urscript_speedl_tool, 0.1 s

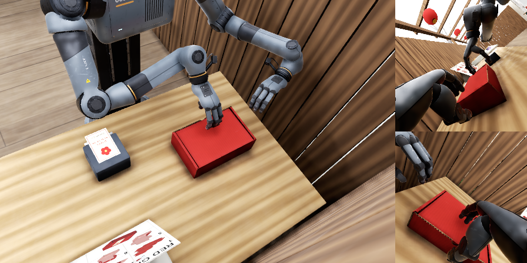R 177 943 662, 6 99 -9, 53 -11 -84, 74, tips 16 0 123, 28 93 125, 6 89 125, -17 93 121. L 363 944 723, -31 80 -52, 55 60 58, 43, tips 17 -17 124, 26 -76 124, 6 -77 124, -15 -76 121. Base. Camera 1055, 12 84 52, 99 -14 0

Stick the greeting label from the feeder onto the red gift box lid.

speedl(in_tool([0.000, 0.000, 0.000, 0.00, 0.00, 0.00]), a=5) # right
rq_move(56) # right
set_thumb([0.000, 0.000, 0.000]) # right
set_index([0.000, 0.000, 0.000]) # right
set_middle([0.000, 0.011, -0.008]) # right
set_ring([0.000, 0.000, 0.000]) # right
speedl(in_tool([0.000, 0.000, 0.000, 0.00, 0.00, 0.00]), a=5) # left
rq_move(140) # left
set_thumb([0.000, 0.000, 0.000]) # left
set_index([0.000, 0.000, 0.000]) # left
set_middle([0.000, 0.000, 0.000]) # left
set_ring([0.000, 0.000, 0.000]) # left
set_base([0.000, 0.000, 0.00])
